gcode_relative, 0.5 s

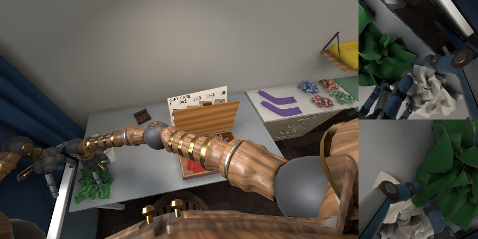R 452 407 35, 0 1 -100, 1 100 1, 0, tips 0 -8 179, 116 0 177, 0 11 179, -120 0 175. L 447 569 129, 0 0 -100, 1 100 0, 31, tips 0 26 179, 146 0 158, 0 -25 179, -145 0 158. Base. Camera 105 -11 935, 55 -11 -83, -19 -98 0

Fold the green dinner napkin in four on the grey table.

T1 G91 G1 X-0.7 Y-0.5 Z19.2 A-0.5 B0.1 C0.0 S0.0
T1 M100 (ring) 4.3 0.0 2.4
T2 G91 G1 X0.0 Y0.0 Z0.0 A0.0 B0.0 C0.0 S31.6
